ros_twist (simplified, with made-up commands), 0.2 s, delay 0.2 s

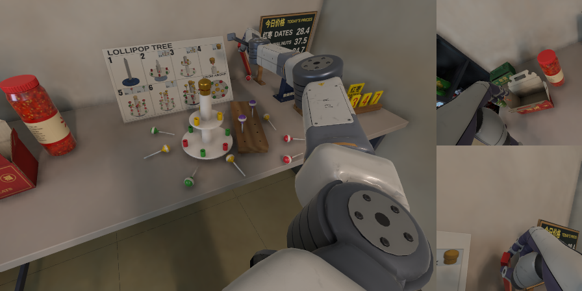R 664 -839 198, 70 -35 -62, 24 -71 66, 4, tips 15 35 124, 15 63 125, 7 45 63, -10 43 56, -22 42 51. L 623 80 393, 0 0 -100, -100 0 0, 96, tips 15 12 123, 21 -106 124, 4 -106 125, -13 -107 122, -28 -104 102. Base. Head -48 42. Camera 106 -63 477, 50 -56 -66, -75 -66 0

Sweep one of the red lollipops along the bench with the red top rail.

right_twist: {linear: {x: 0.000, y: 0.000, z: 0.000}, angular: {x: 0.00, y: 0.00, z: 0.00}}
right_gripper: {position: 0.000}
right_thumb: {thumb_x: 0.000, thumb_y: 0.000, thumb_z: 0.000}
right_index: {index_x: 0.000, index_y: 0.000, index_z: 0.000}
right_middle: {middle_x: 0.000, middle_y: 0.000, middle_z: 0.000}
right_ring: {ring_x: 0.000, ring_y: 0.000, ring_z: 0.000}
right_little: {little_x: 0.000, little_y: 0.000, little_z: 0.000}
left_twist: {linear: {x: 0.000, y: 0.000, z: 0.000}, angular: {x: 0.00, y: 0.00, z: 0.00}}
left_gripper: {position: 0.096}
left_thumb: {thumb_x: 0.000, thumb_y: 0.000, thumb_z: 0.000}
left_index: {index_x: 0.000, index_y: 0.000, index_z: 0.000}
left_middle: {middle_x: 0.000, middle_y: 0.000, middle_z: 0.000}
left_ring: {ring_x: 0.000, ring_y: 0.000, ring_z: 0.000}
left_little: {little_x: 0.000, little_y: 0.000, little_z: 0.000}
cmd_vel: {linear: {x: 0.000, y: 0.000}, angular: {z: 0.00}}
head: {pan: 0.00, tilt: 0.00}
